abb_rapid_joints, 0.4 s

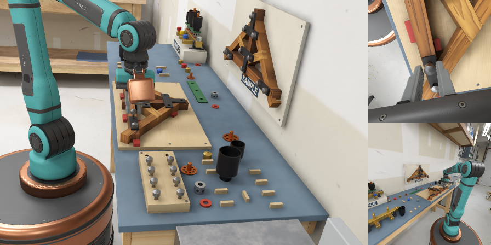R joints 59 -17 122 0 75 43, 268 -352 77, 0 0 -100, 98 -22 0, 22. Base. Camera -62 -1352 560, 41 80 -44, 91 -40 10
MoveAbsJ [59.4,-17.3,122.5,0.0,74.9,43.2], vmax, fine, tool0;
g_MoveTo 22.2;
Set_base [0.0,0.0,0.0];

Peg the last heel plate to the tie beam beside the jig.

MoveAbsJ [59.4,-17.5,121.3,0.0,76.3,43.3], vmax, fine, tool0;
g_MoveTo 21.7;
Set_base [0.0,0.1,0.0];
